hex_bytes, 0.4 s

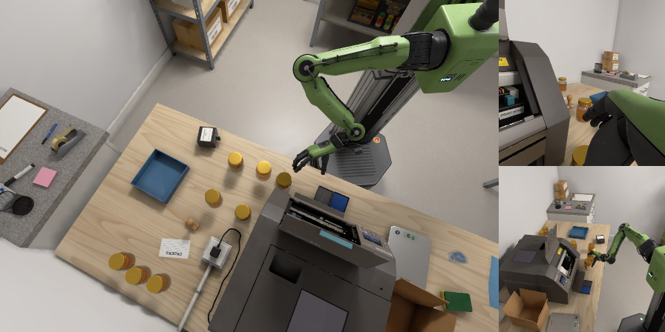R 216 979 346, -26 81 -52, -95 -30 2, 96, tips 15 -13 123, 21 106 124, 4 106 125, -12 107 122. Base. Camera 1172, -2 94 35, 100 2 0

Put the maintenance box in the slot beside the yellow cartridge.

800800800800800800000800800800800800800800800800800800800D52773545
